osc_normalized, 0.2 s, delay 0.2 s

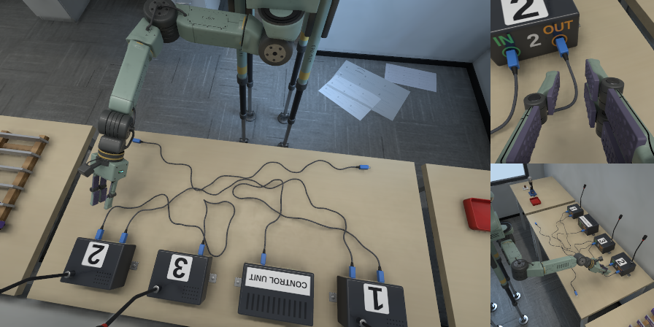R 781 -471 841, 75 -26 -62, -32 -95 0, 26. Base. Camera 867 -8 1495, -37 -7 -93, -13 99 -2

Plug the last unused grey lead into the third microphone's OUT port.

[-0.205, 0.049, -0.001, 0.003, 0.007, -0.228, 0.57, 0.000, 0.000, 0.000]
